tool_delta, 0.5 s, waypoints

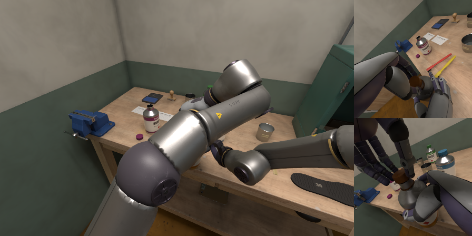R 45 454 435, -83 50 26, 30 1 95, 75, tips 17 12 137, 28 108 139, 5 98 138, -16 101 134. L 58 361 435, 0 100 0, 86 0 -52, 31, tips 17 -26 137, 24 -73 138, 5 -73 137, -13 -68 134. Camera 580, 0 59 81, 100 0 0

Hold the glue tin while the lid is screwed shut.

R500500500500500500485t503533494i501489502m500486498r499495500 L499500510501500500485t500488497i499509497m500505498r499499500
